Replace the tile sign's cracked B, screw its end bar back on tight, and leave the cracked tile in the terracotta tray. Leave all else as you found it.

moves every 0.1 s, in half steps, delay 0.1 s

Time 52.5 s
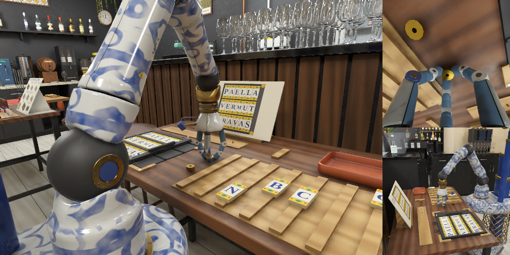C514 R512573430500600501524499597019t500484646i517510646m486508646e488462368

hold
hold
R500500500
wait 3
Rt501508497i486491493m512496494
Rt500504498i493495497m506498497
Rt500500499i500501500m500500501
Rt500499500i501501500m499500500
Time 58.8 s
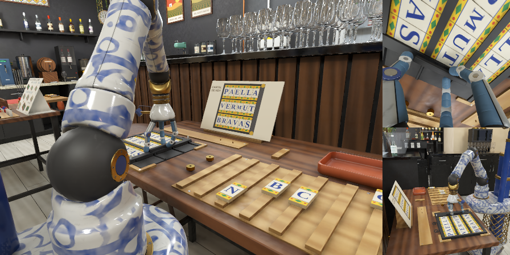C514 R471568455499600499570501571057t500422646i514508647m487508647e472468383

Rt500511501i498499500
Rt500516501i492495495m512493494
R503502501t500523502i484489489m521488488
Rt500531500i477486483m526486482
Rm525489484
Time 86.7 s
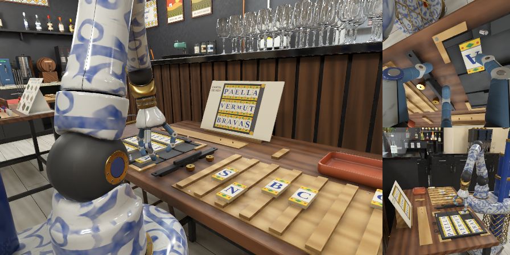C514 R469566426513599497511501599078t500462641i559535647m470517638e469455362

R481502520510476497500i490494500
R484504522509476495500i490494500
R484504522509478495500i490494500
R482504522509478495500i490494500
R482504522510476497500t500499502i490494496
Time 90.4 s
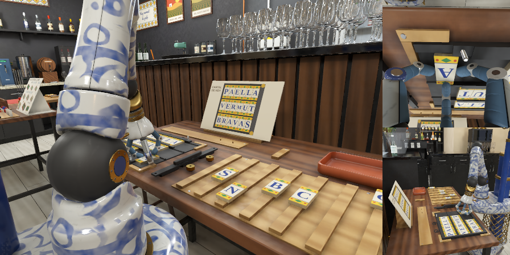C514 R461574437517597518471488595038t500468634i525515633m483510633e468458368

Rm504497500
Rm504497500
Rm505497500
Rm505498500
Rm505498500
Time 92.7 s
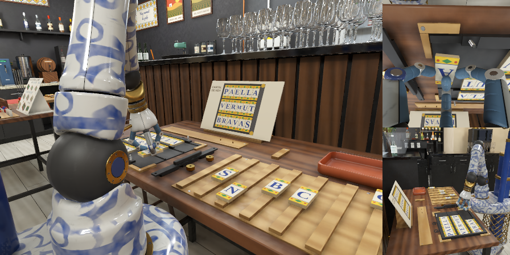C514 R466567434517597518471487595021t500470632i521515632m500500628e468455360

R600498471500498500500i497493497
R600500471
R602500471500498500500
R602498471
R602498471500498500500
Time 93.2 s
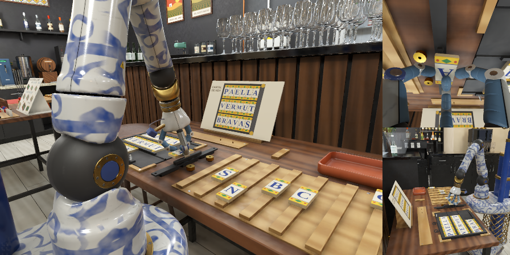C514 R492566427516597519470487594021t500470632i521514632m500500628e472453353

R604500470
R602500471
R600498471
R600500471499498498500
R596504472
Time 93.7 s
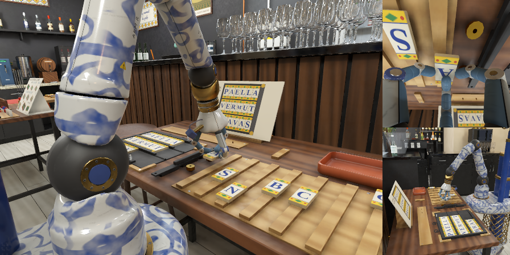C514 R519566419516597519469486594021t500470632i521514632m500500628e480454350

R583512477500498500500
R554520484t500505498i497492497
R525526492
R506524498
R500516500
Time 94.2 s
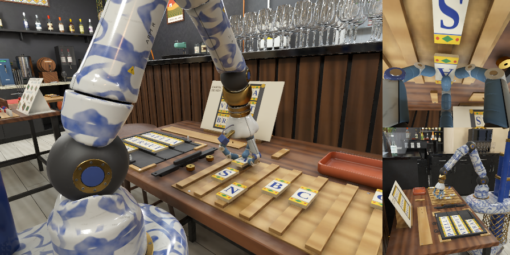C514 R537570414515597519467486594022t500469633i522514632m500500628e490457351

R500508500
hold
hold
R498500501t500503499i498496498
R498498501t500500501i499500500
R500492500t500499501i501500500m499501500
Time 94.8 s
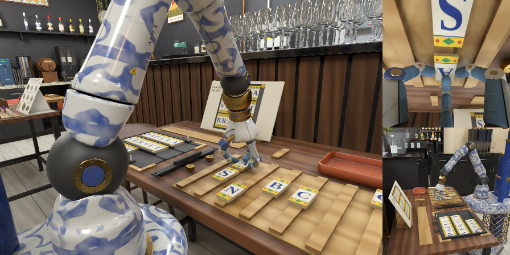C514 R537572414516597519468487594022t500469632i523514632m500500628e491458351

R500488500t500498502i502501500m498501500
R500490500t500498502i503501500m497502500
Rt500495506i505503502m491505502
Rt500491511i509505509m480511504
Ri507504507m477513505
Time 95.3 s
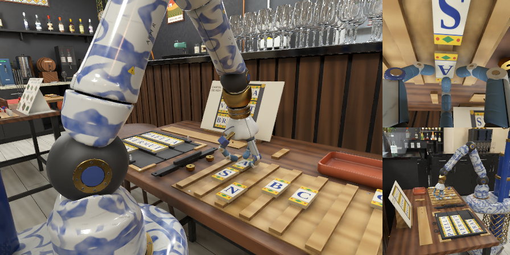C514 R537570414516597519468487594033t500465638i527516633m494504628e490457351

Rt500496504i503502503m478513509
R498490501t500501498i498499497m488507505
R496470501t500498501i503501503m490506508
R477458501t500492502i509505508m489506510
R442466503t500486502i513507508m486508508
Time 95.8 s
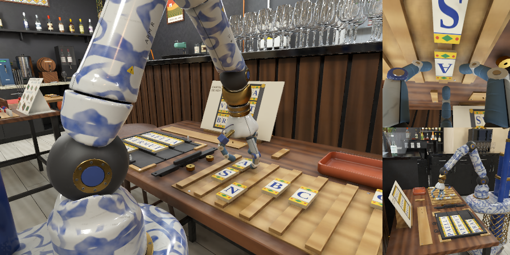C514 R537568414516597519467487594059t500459644i531518638m469518638e489456350

R409480505t500481501i514508504m485509504
R394492508i510506501
R389498507t500494500
R389500505t500501500
R389500505t500504500
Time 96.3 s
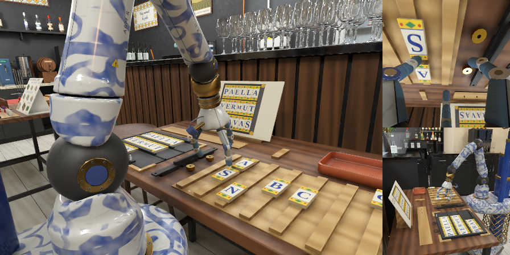C514 R515563415516597520468487594100t500438647i549528646m451528646e474452346

R389500507t500503500
R390500511
R391500515
R396502522496506501500
R410500534493520504500
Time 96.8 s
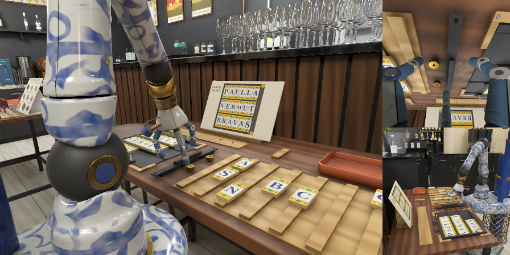C514 R483563418516597519468487594099t500442647i550529646m450529646e464450344

R425500542489530505500
R438500549489536505500
R445500553489536505500
R448500554488536508500e529532581
R449500553488536508500
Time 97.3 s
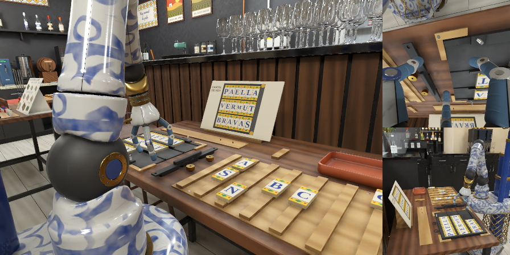C514 R466563428516598506493495600099t500442647i550529646m450529646e469454358

R451500551489534505500
R457500545491530505500
R469500535493524504500
R480500523497516503500
hold
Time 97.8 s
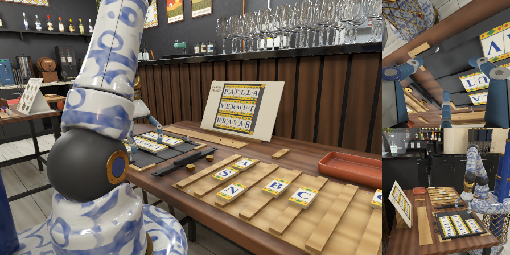C514 R454563440511599492522506597099t500442647i550529646m450529646e472463376

hold
hold
hold
Rt500508500i509505500m507495500
Rt500530500i511506501m522487501
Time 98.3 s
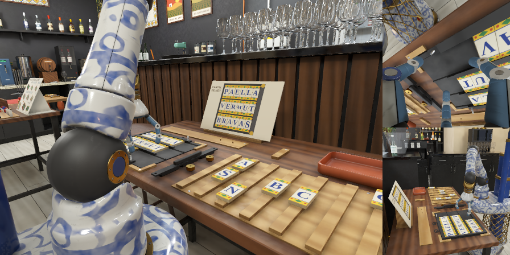C514 R453563441510599491525506597098t500444647i552530646m452528646e472464378

Rt500530502i517510498m518490503
Rt500528500i516509497m517490502
Rt500518499i515508496m518490500
Ri512507496m517490498
Ri511506496m512493498
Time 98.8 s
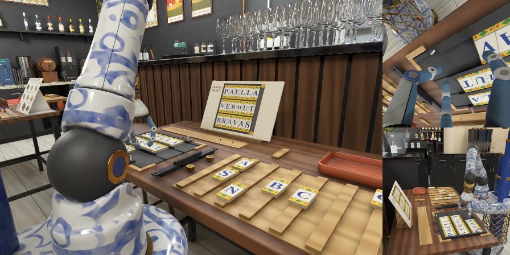C514 R453563441510599491525506597070t500482647i574542644m478513648e472464378

Ri508505497
hold
Ri501501499
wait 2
R498516501
R498532501
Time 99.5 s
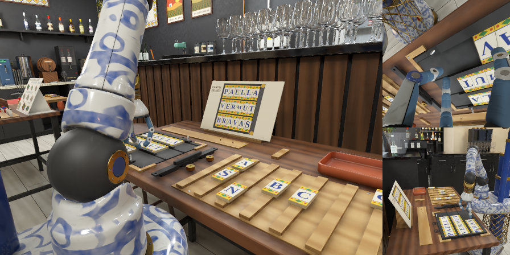C514 R453563441510599491525506597068t500485647i583548640m486508647e472464378

R498534501
R499528498
R503516495
R508508491
R519506480498500501500i498498502
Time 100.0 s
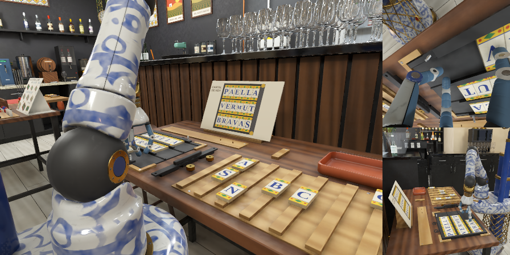C514 R453569441510599492525506597070t500485647i584549638m486508647e472466380

R532502467i495496504
R547500454i490492507
R553502448i489492508
R556502443
R556502443
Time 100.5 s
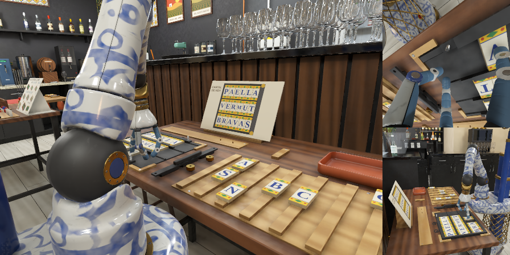C514 R461570432508599492525505597070t500485647i585548638m486508647e474461372

R552502446
R546504452
R537502464
R524500476
R512488486
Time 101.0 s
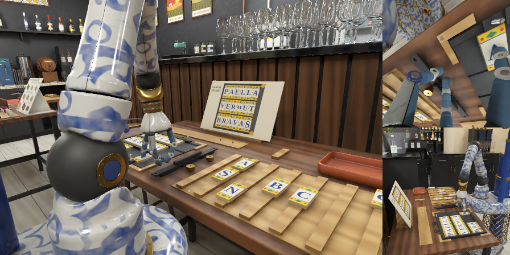C514 R473569420508599493525505597069t500485647i584548639m486508647e475456361

R503478495
R488478510
R479488521
R484496517
hold
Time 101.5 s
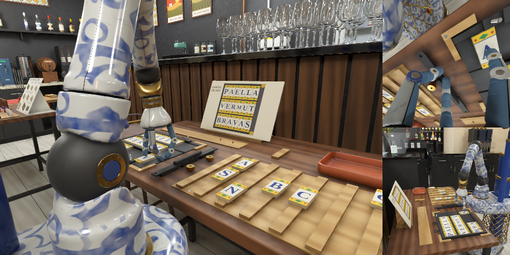C514 R473566421509599491525506597063t500485647i576543644m486508647e474456360

hold
hold
R495500506502494499500t500488500i492497502m492505496
R489502512506486498500t500477494i487494502m483510489
R484504517507482496500i486493501
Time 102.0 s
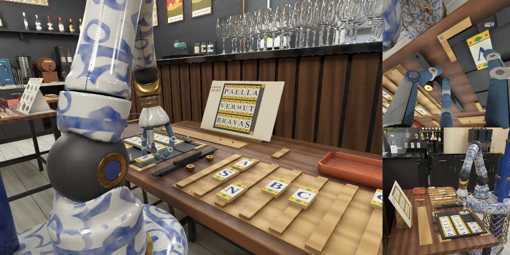C514 R471566423510599493520504598070t500473645i569539646m480511642e473456361

R483504520507478496500i489494500m487507497
R484504522508476498500t500499495i490494500m495503499
R484502522510476497500t500503495i489494500
R482502522509478495500i489494500
R482504522509476495500i490494500m500500499
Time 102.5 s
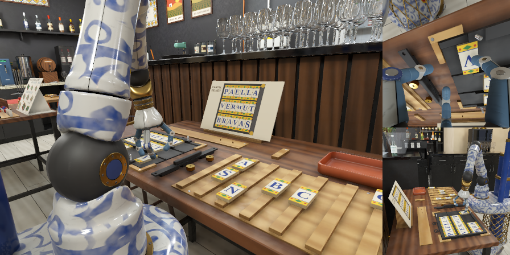C514 R467567428514599502502498600071t500465637i552530647m470518637e472456362

R482504522510476497500i490494500
R484504522510476497500i489494499
R482502522509476495500t500498502i490494495
R482504522509478495500t500495505i490494491
R486502517508482498500t500501502i495497501m505497498
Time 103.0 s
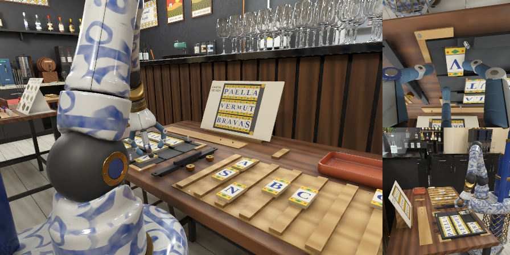C514 R463568434517598513481491598059t500464637i536521643m470518636e471457364

R490502514508484498500t500516494i480489498m519489491
R494500508t500502496i498499495m499500500
Rt500506496i488493490m506496498
Rt500493501i507504495m490506504
Ri507504499
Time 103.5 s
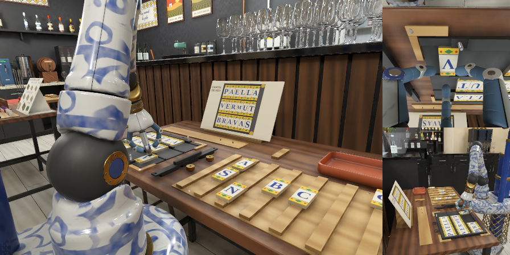C514 R461568437517597518472487595038t500471635i523513635m477513634e470457365

hold
hold
hold
R496512501e510506512
R493524504e511510522
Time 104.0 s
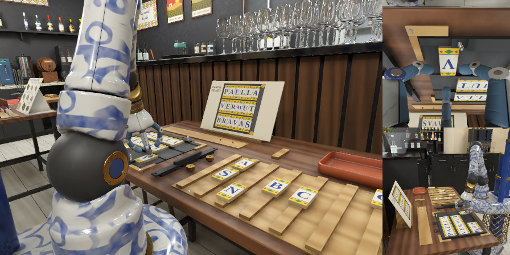C514 R461568437517597518472487595053t500466636i530518636m470517636e470457365

R495526504
R496520501
R500512500
hold
hold
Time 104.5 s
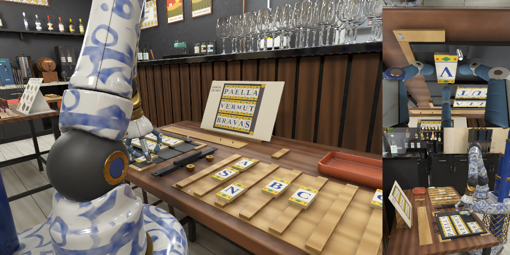C514 R460574438517597518472487595053t500465636i530518636m470517636e472459369

hold
R500500500t500506497i495497497m504498497
R500502500
R500504500m504498497
Rt500501499i497498499m503498499
Rt500497501i495497500m504497500
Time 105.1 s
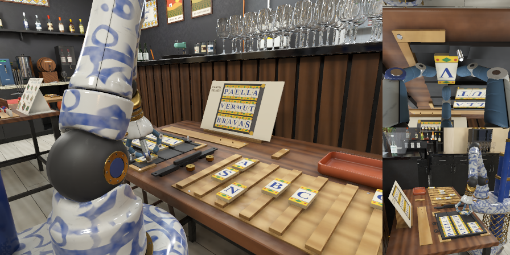C514 R460574438517597518472487595043t500471633i526515633m474515633e472459369

Rt500495502i499500500m504497500
Rm504497500
Rm505497500
Ri501500500
Rm505498500
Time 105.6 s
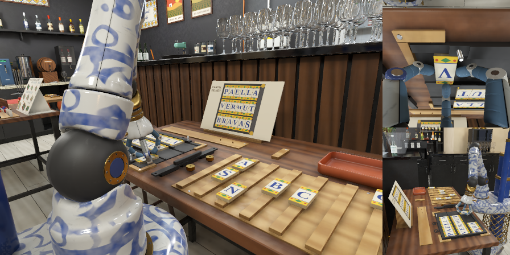C514 R460574438517597518472487595040t500467635i525515633m480511633e472459369

Rm505498500
Rm505497500
Rm504497500
Rm504497500
Rm505497500
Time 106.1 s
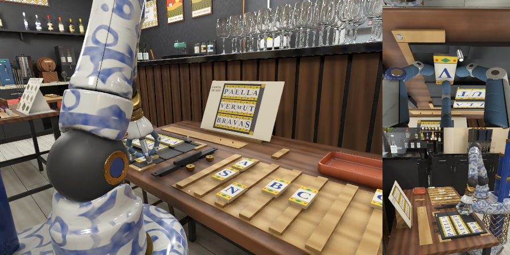C514 R460574438517597518472487595035t500467635i525514633m487507633e472459369

Rm505497500
Rm505497500
Rm505497500
Rm505498500
Rt500503498i498499499m501499499
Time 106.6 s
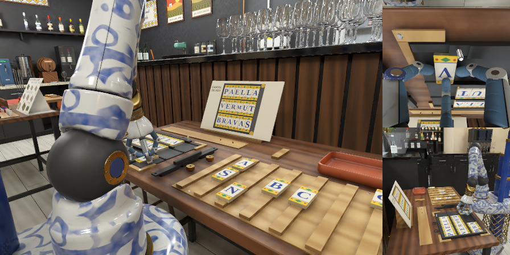C514 R460574438517597518472487595031t500466635i525514633m493504633e472459369

Rt500505496i494497497m503498497
Rt500507496i492495496m505497495
Ri494496497m504498497
R500500500t500503499i496497498m501500499
Ri496496498
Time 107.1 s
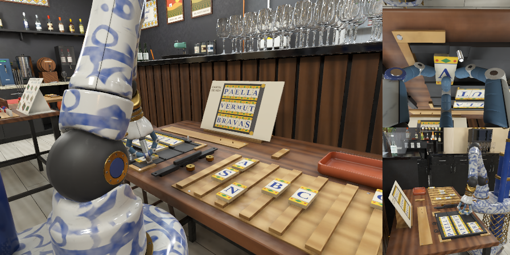C514 R460574437517597518472487595023t500470633i522514632m498501628e472459369

Rt500504498i495495497m501500499
Ri494495497m502499499
hold
R502500499
R506498492
R512492486
R510478486
R510466491500500500500
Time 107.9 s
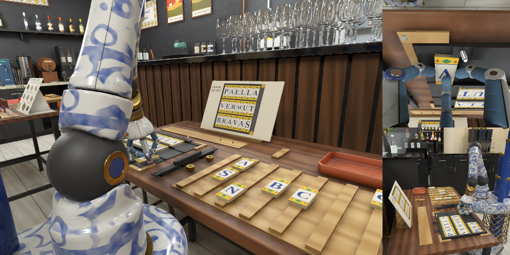C514 R461573436517597518472487595022t500470632i521515632m500500628e472457366

R524464476500498500500t500505498i496493497
R545468457
R563482439498498501500
R571494432498498501500
R576500426498498501500
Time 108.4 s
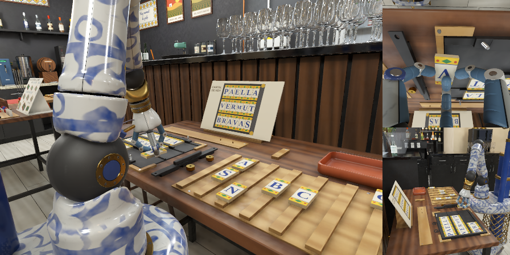C514 R470566427516597519471487595021t500470632i521515632m500500628e470453354

R578498426
R576500426498498501500
R574500427498496501500
R569504431
R561510439499498498500i496492496
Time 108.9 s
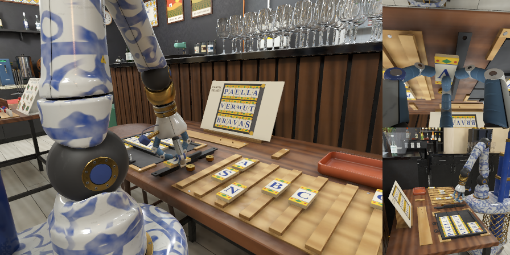C514 R490566408515597519469486594021t500470632i521514632m500500628e462450339

R541520462
R517526482
R505524494
R500516500
R500508500
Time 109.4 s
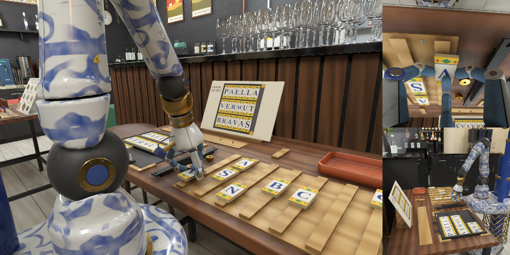C514 R499571400516597519468487594021t500469633i521514632m500500628e463450339

hold
hold
R500500500t500502499i498496498
R500498500t500499500i500499500
R500492500t500499501i501500500m499501500
R500488500t500498503i502501500m498501500
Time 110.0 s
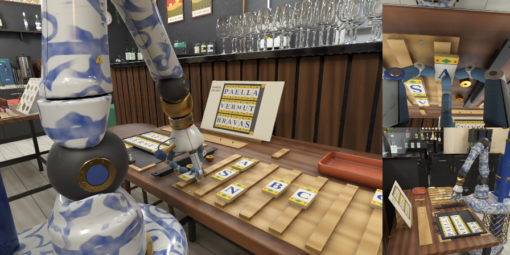C514 R499572400516597519468487594022t500469632i521514632m500500628e464450340

R498490501i502502500m497502500
Rt500495507i506503503m488506503
Rt500490511i510504508m479512504
Rt500492509i508503506m476514506
Rt500497503m480512508
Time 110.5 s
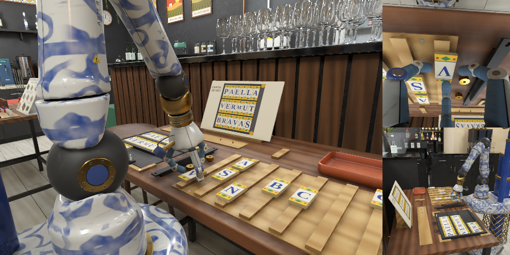C514 R498570400516597519468487594050t500459645i530518638m481511632e462450339

R500488500t500502498i500499499m489506505
R499468503t500498501i504502505m490505509
R486460515498504501500t500489503i509505509m489506510
R463468535494512502500t500486502i513507508m486508508
R442480556492518502500t500482501i514508504m486508504
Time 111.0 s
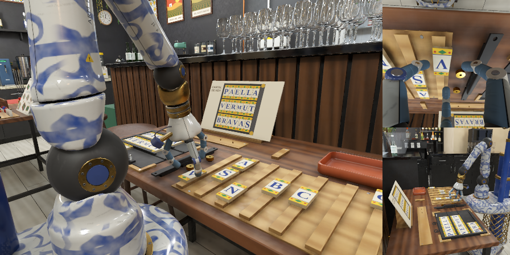C514 R495564403516597517471488595079t500450647i540523646m460523646e458450336

R429490568493524504500t500488500m490506501
R424498574493526504500t500495500
R421500577493526504500t500501500
R419500577493526504500t500503500
R419500575493526504500
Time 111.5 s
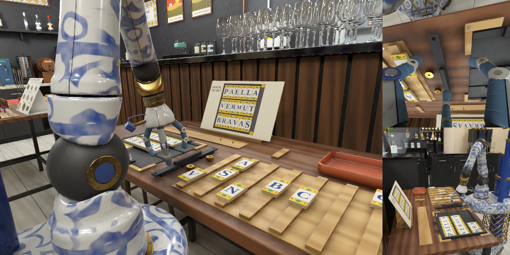C514 R477562420516599507491495599100t500440647i549529647m450529647e468451348

R419500575493526504500
R420500575493524504500
R422500572493524504500
R424500572494524506500
R433500562495522504500
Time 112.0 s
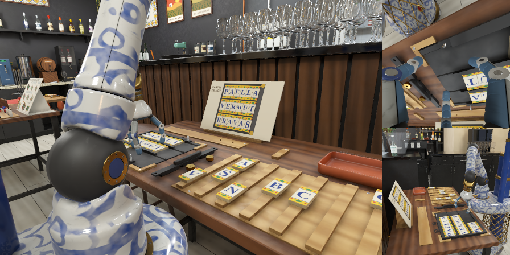C514 R456562439512599495514503599100t500441647i550529647m450529647e474461372

R450500547497516503500
R469500528499510503500e495524533
R486500510
hold
hold
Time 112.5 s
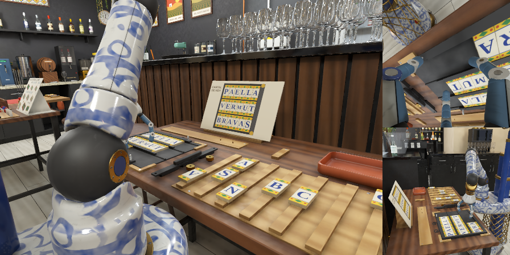C514 R446563447510599491525507597100t500441647i550529647m450529647e472469385

hold
Rt500523500i511506501m519489500
Rt500532502i519511498m520488503
Rt500531501i519511496m519489502
Rt500524499i518510495m519489500
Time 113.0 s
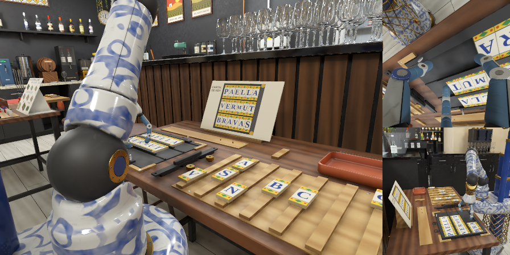C514 R446563447510599491525506597081t500466649i563536647m466520649e472469384

Rt500514498i514508495m519489498
Ri511507495
Ri507504496
Ri504502498
hold
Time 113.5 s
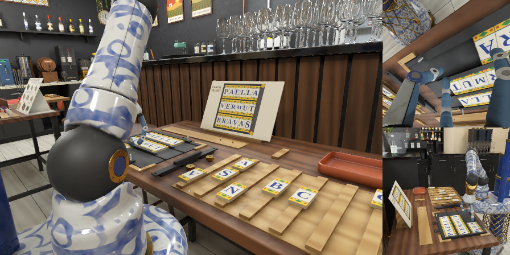C514 R446563447510599491525506597068t500485647i582547640m486508647e472469384

hold
R501516502
R501532502
R501536502
R500528500
R503516495
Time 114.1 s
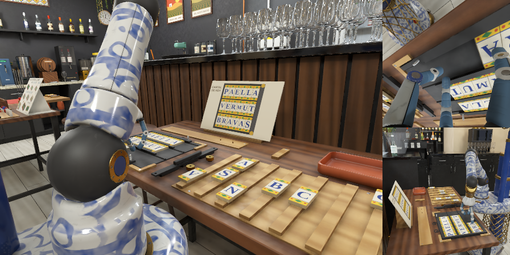C514 R446568448510599491525506597068t500485647i583548640m487508647e472471387

R509508489
R523506478
R535502464i495497504
R548500452i490494508
R554500446i489493508
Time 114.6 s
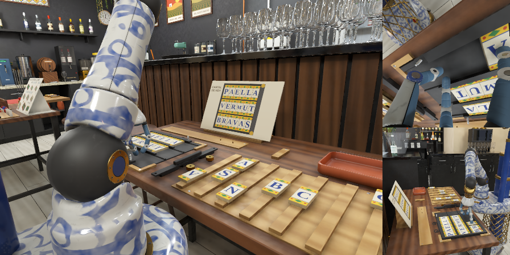C514 R450570444509599492525505597071t500485647i587550636m487508647e474468383

R558502444
R558504442
R558504442
R558502442495500497500
R556502445e511484461
